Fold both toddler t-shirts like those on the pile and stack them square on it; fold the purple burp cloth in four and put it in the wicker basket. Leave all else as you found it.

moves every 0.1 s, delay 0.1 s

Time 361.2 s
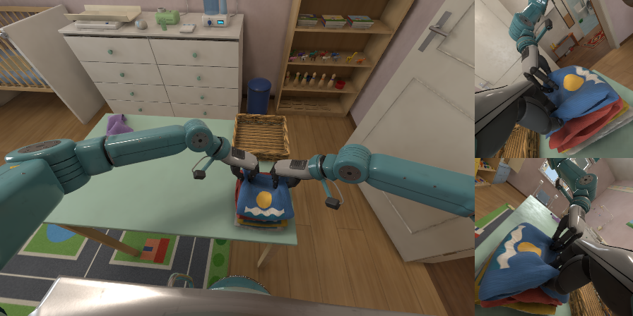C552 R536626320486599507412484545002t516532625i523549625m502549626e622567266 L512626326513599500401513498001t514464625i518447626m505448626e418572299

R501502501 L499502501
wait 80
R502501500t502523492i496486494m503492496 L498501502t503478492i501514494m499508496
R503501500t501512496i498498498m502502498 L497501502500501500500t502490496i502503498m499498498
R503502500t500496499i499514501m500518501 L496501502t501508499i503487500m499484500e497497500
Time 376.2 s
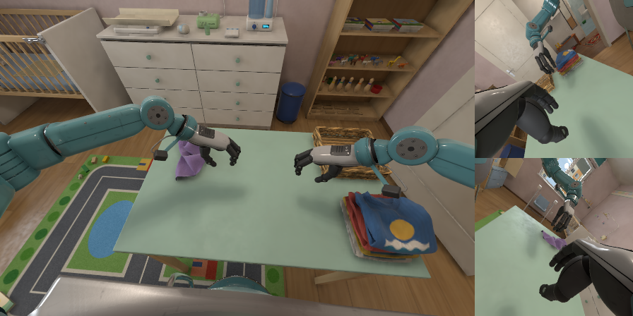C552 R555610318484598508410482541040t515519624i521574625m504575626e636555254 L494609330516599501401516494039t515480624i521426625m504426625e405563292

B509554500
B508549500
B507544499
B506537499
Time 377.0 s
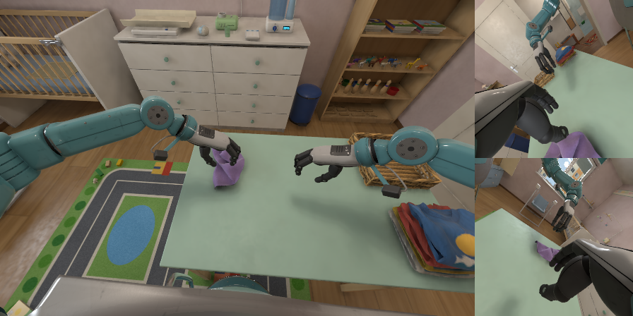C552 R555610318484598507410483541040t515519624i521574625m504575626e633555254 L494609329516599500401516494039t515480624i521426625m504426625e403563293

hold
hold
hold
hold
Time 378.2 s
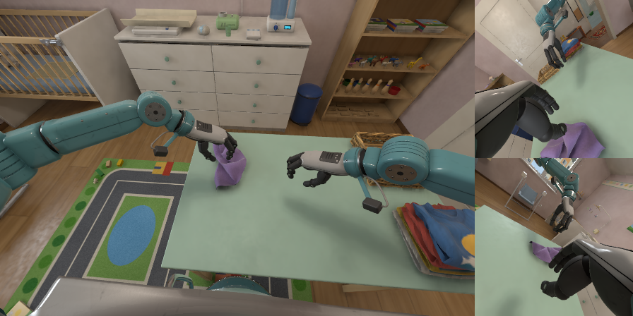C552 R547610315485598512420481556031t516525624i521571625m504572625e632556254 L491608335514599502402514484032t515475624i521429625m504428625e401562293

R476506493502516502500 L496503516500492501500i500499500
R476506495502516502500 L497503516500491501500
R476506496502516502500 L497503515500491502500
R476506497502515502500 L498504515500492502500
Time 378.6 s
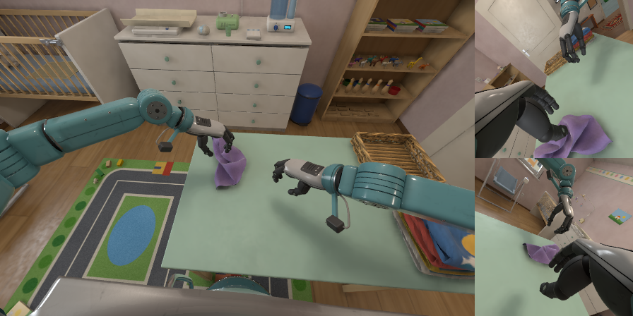C552 R537613312485597518435477573034t515522625i521572626m504572625e627567256 L490609341512599503405513471036t515479625i521428625m504428625e402562294

R476507498502515502500 L499504515500492501500
R475508499502516502500e470533511 L500504516500492501500
R475508500502516501500 L500504516500492501500
R475509501503515501500 L501505516499491501500
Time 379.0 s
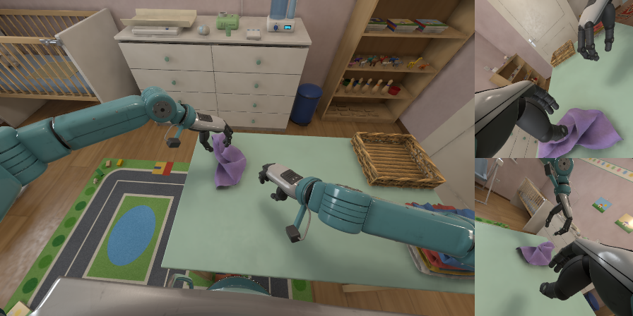C552 R526616311487596524455473585034t515522625i521572626m504572625e616581260 L489611348510599504409511460036t515479625i521428625m504428625e404562295

R475509501503515500500 L502505515499490502500
R474509501503515500500 L502506515499490502500
R474510501503515500500 L502506516499491502500
R474511502504515500500e455521503 L503507516499491502500
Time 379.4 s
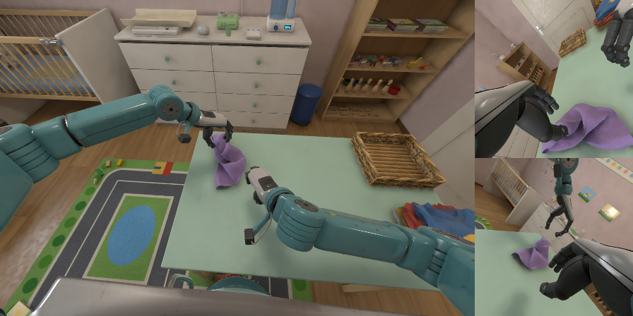C552 R515620312493595530475469592034t515522625i521572626m504572625e599595263 L490614355507600503415508447036t515479625i521428625m504428625e408563298

R473511502504515500500e454517502 L504508516499491502500e513499507
R473511502503515500500e453514499 L504509516499490502500e514499507
R472512502503515500500e453511497 L505508516499490502500
R472513502503515500500e453509496 L506510515499491502500
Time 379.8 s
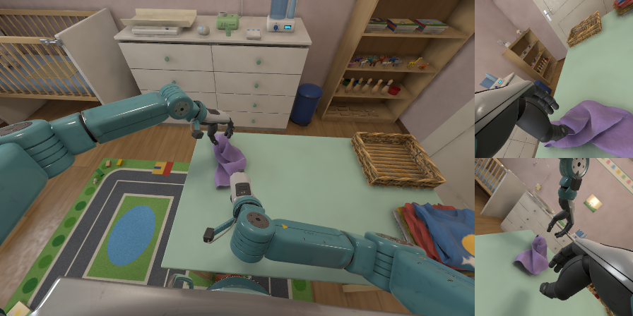C552 R504625313500594535497465594034t515522625i521572626m504572625e579602264 L491617362504600502424504436036t515479625i521428625m504428625e414563301

R473512503503514500500e454506495 L506510515499491502500
R475511503503513501500e459502495 L505509514499491501500
R478510503503512501500 L505508512500493501500
R483508502502509500500 L504507509500495501500
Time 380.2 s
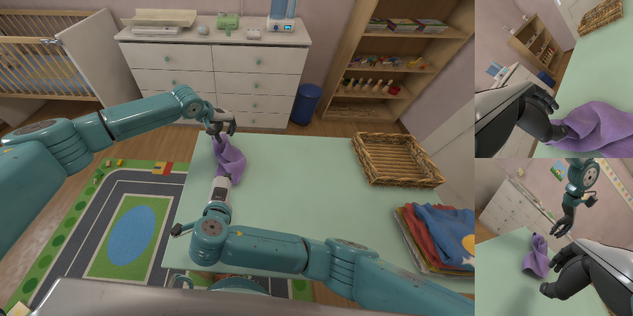C552 R493630315507592539516461590034t515522625i521572626m504572625e559605262 L494621368501600500433501426036t515479625i521428625m504428625e421564303

R489505502501505500500 L503505506500496501500
R495502501 L501502504
R498501500500501500500
hold
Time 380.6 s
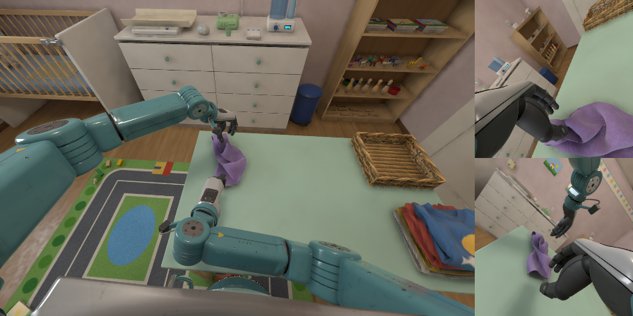C552 R489631315510591539523459589034t515522625i521572626m504572625e550604260 L495623370500600500436500423036t515479625i521428625m504428625e425565304

L500500500
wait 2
R501500500
R502500500
hold
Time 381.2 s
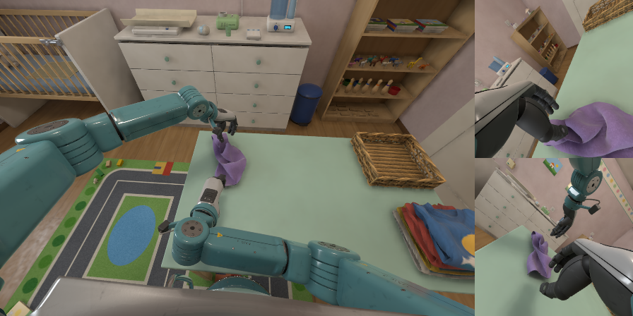C552 R489632315511591539523459588034t515522625i521572626m504572625e550604260 L495623370500600500436500423036t515479625i521428625m504428625e425565304

hold
hold
R504499499500498500500 L498499500500499500500
R509499499499496500500 L496498499
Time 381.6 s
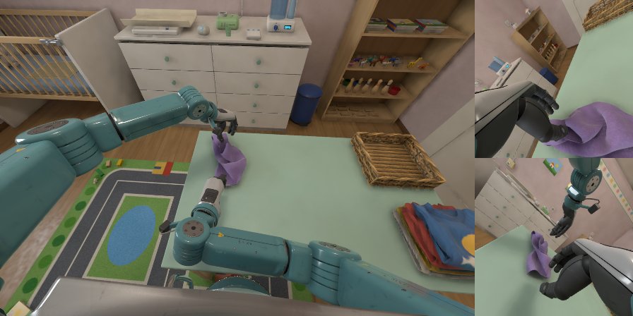C552 R489632315510591539523459589034t515522625i521572626m504572625e550605260 L495623370500600500436500423036t515479625i521428625m504428625e425565304

R516499498498494500500 L493497498501499499500
R521498497498492501500 L491496497501498499500
R525497497498491500500 L489497495502498499500
R528497497497490500500e542498503 L488497493502498498500
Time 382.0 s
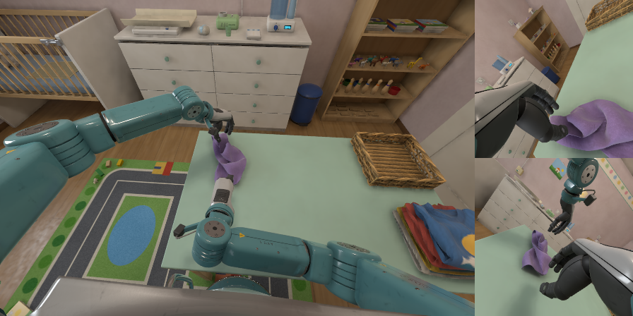C552 R497631314506592538514462591034t515522625i521572626m504572625e560606260 L491621370501600502438502421036t515479625i521428625m504428625e422565303

R529498497497489500500e545495503 L488498492502497498500
R529498498497488500500e545493500 L490498491502497499500
R528497498497489500500e544491498 L492499489502498499500
R528497498497489500500e543488498 L493499488502498498500
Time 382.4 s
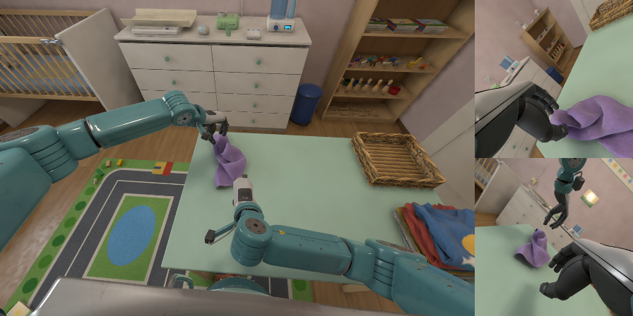C552 R509630313500594534498466594034t515522625i521572626m504572625e579604261 L487620366503600505441506419036t515479625i521428625m504428625e414565300

R527498498497488500500e543484498 L495500486502497498500
R527498499497488500500 L497501484503496498500
R528498500497487499500 L498502481504495497500
R528498500497487499500 L498503477505495497500
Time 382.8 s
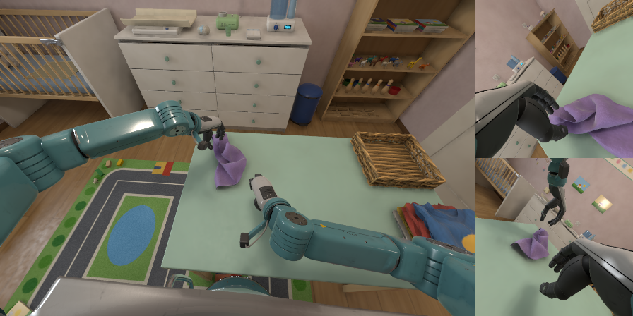C552 R520629312494595530481470594034t515522625i521572626m504572625e598597260 L485620360506599510446512417036t515479625i521428625m504428625e408567296

R528498500497487499500 L498504474505495497500
R527498500497486499500 L498505472505494497500e487511484
R526497501497486499500 L498507471505494497500
R526498502497487499500 L498507470505495498500
